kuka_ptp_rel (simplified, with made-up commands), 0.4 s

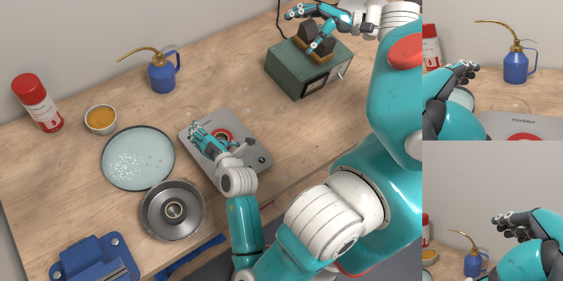R joints 65 47 -31 137 -122 68 -94, 323 -37 1250, 22 79 -57, 94 -1 35, 63, tips 10 -8 81, 14 69 82, 3 70 83, -8 70 80, -19 69 68. L joints -10 24 -11 127 -4 -38 83, 347 118 1000, 59 -60 -55, -79 -57 -22, 63, tips 10 25 70, 14 -88 70, 3 -88 71, -8 -88 68, -21 -83 54. Torso joints 462. Camera -7 374 1702, 42 -29 -86, -53 -85 2

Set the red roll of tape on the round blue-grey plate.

R: PTP_REL {A1 0.09, A2 -0.06, A3 -0.03, A4 -0.17, A5 0.06, A6 0.00, A7 -0.09}
L: PTP_REL {A1 -7.68, A2 -8.22, A3 1.55, A4 -1.16, A5 -8.40, A6 2.11, A7 -0.16}
